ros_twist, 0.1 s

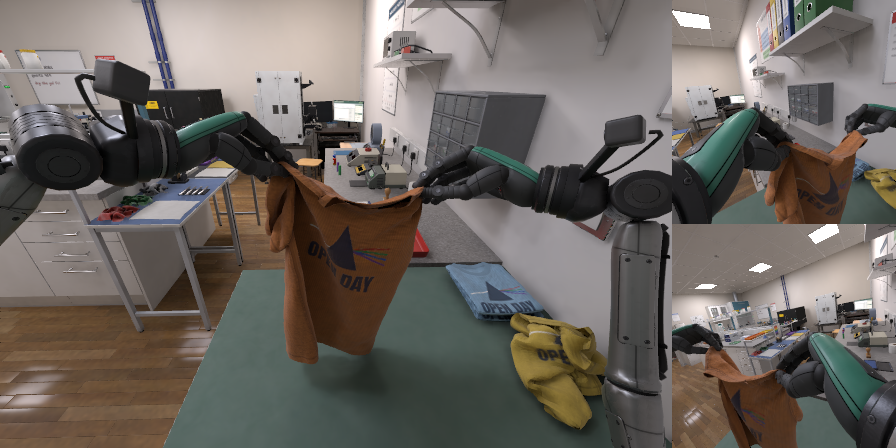R 484 -133 1306, 11 88 -46, 89 13 44, 0, tips 16 44 122, 20 59 126, 4 55 124, -12 51 122, -28 53 110. L 473 73 1339, 28 -71 -65, -84 15 -53, 0, tips 15 -49 121, 21 -59 127, 4 -54 125, -13 -48 122, -27 -50 109. Base. Head 0 26. Camera 104 0 1450, 89 0 -46, 0 -100 0

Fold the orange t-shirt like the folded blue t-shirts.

right_twist: {linear: {x: 0.000, y: 0.000, z: 0.000}, angular: {x: 0.00, y: 0.00, z: 0.00}}
right_gripper: {position: 0.000}
right_thumb: {thumb_x: 0.000, thumb_y: 0.000, thumb_z: 0.000}
right_index: {index_x: 0.000, index_y: 0.000, index_z: 0.000}
right_middle: {middle_x: 0.000, middle_y: 0.000, middle_z: 0.000}
right_ring: {ring_x: 0.000, ring_y: 0.000, ring_z: 0.000}
right_little: {little_x: 0.000, little_y: 0.000, little_z: 0.000}
left_twist: {linear: {x: 0.000, y: 0.000, z: 0.000}, angular: {x: 0.00, y: 0.00, z: 0.00}}
left_gripper: {position: 0.000}
left_thumb: {thumb_x: 0.000, thumb_y: 0.000, thumb_z: 0.000}
left_index: {index_x: 0.000, index_y: 0.000, index_z: 0.000}
left_middle: {middle_x: 0.000, middle_y: 0.000, middle_z: 0.000}
left_ring: {ring_x: 0.000, ring_y: 0.000, ring_z: 0.000}
left_little: {little_x: 0.000, little_y: 0.000, little_z: 0.000}
cmd_vel: {linear: {x: 0.000, y: 0.000}, angular: {z: 0.00}}
head: {pan: 0.00, tilt: 0.00}
